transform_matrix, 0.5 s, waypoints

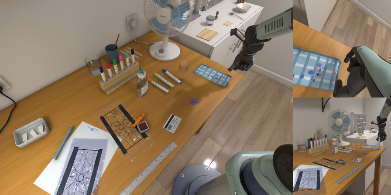R -35 -525 66, 34 17 -93, -75 -54 -38, 32, tips 16 15 108, 16 79 109, 7 44 74, -10 41 66, -21 39 60. Camera 416 82 619, 1 -61 -79, -100 0 -1
matrix: 0.568 -0.751 0.336 -0.035 -0.821 -0.543 0.174 -0.525 0.052 -0.375 -0.926 0.066; gripper: 0.032; thumb: 0.016 0.015 0.108; index: 0.016 0.079 0.109; middle: 0.007 0.044 0.074; ring: -0.010 0.041 0.066; little: -0.021 0.039 0.060

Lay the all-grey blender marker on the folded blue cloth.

matrix: 0.900 -0.436 0.000 0.039 -0.436 -0.900 0.000 -0.485 0.000 0.001 -1.000 0.125; gripper: 0.031; thumb: 0.015 0.015 0.109; index: 0.016 0.080 0.109; ring: -0.010 0.040 0.066; little: -0.021 0.039 0.059
